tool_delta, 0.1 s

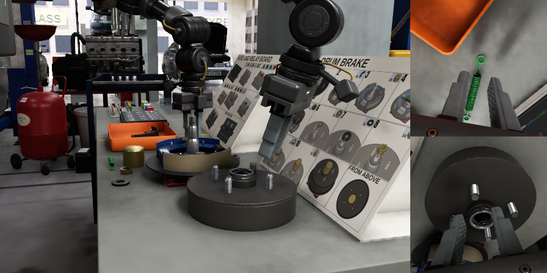R 109 155 648, -27 95 15, -50 0 -87, 32. L -34 231 1124, 0 100 0, 76 0 64, 24. Camera 274, 0 21 98, 100 0 0

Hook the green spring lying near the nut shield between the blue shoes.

L499500511
